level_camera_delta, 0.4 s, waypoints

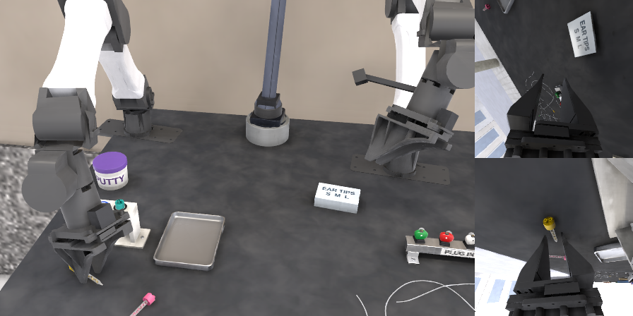R -236 584 581, 26 92 -29, 55 11 83, 26. L 236 466 735, -39 85 -35, 66 53 53, 36. Camera 599, 0 54 84, 100 0 0

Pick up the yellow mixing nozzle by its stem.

R502502504502500499474 L500501500501500500500
